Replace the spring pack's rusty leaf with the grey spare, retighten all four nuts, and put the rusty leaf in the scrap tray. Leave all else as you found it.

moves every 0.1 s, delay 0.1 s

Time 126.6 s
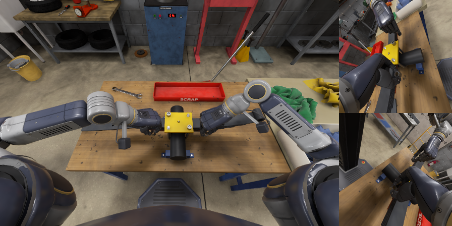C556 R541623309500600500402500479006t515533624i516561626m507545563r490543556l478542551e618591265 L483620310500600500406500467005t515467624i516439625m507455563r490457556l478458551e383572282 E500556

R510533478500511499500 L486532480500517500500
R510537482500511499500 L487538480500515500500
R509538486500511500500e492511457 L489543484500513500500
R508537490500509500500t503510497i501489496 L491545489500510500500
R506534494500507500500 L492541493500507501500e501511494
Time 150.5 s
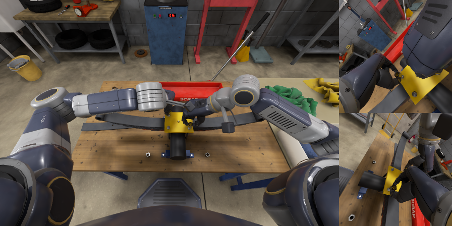C556 R523611318500600500403500525006t515532624i516560625m506545564r490541557l478541552e616581283 L501611334500600500473500404006t515468624i515440626m507455563r490458556l478458551e416576314 E500556

L499498499
hold
Rr499502499
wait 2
R500499500
hold
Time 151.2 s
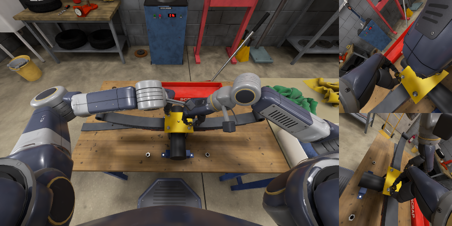C556 R523611318500600500403500525006t515532624i516560625m506545563r489543555l478542551e616581283 L500611334500600500473500404006t515468624i515440626m507455563r490457556l478458551e416576314 E500556

hold
R504498495500499500500e503496496 L495498495500505500500
R509497491500498500500 L491497490500511500500
R512499487500497500500 L487499487500515500500
R514502486500497500500 L486502485500517500500
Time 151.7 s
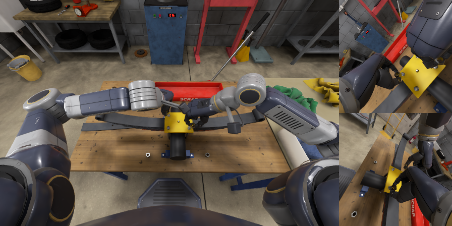C556 R526610315500600500403500522006t515532624i516560625m506545563r489543555l478542551e619580278 L497610331500600499460499408006t515468624i515440626m507455563r490457556l478458551e409577310 E500556

R515505487500496500500 L485503484500517500500e471501478
R516507488500496499500 L486503484500518500500
R515509488500497500500 L486504484500518500500
R515510489500497500500 L485505484500518500500
R515511490500497499500 L484505483500518500500
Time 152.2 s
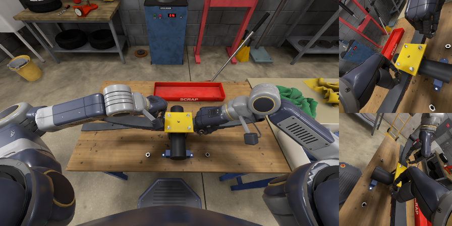C556 R535615309500600500401500516006t515532624i516560625m506545563r489543555l478542551e622585264 L489613323500600500431500427006t515468624i515440626m507455563r490457556l478458551e394578296 E500556

R515512490500497500500 L484506482500518500500
R516514490500496500500 L484509482500518500500e479500469
R516515491500496500500 L484511481499518500500e481499469
R517517492500497499500 L482513480500517500500e483500466
R518519492500497499500 L481516479500518500500
